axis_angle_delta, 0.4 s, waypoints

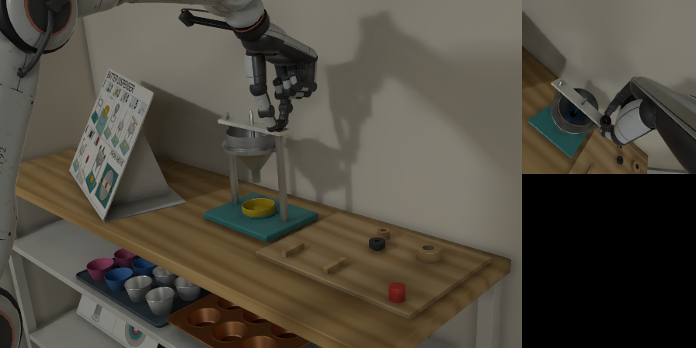R 631 438 231, 1 0 -100, 86 51 1, 10, tips 19 44 177, 23 88 178, 9 63 99, -14 59 89, -30 57 80. Camera 171 -675 539, 33 88 -33, 92 -37 -8

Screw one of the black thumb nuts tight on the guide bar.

position: -0.1 0.0 0.0; rotation: -0.33 0.59 -0.74 0.6; gripper: 1.9; thumb: -0.3 -0.5 0.0; index: 0.3 0.5 0.0; middle: 0.0 0.0 0.0; ring: 0.0 0.0 0.0; little: 0.0 0.0 0.0
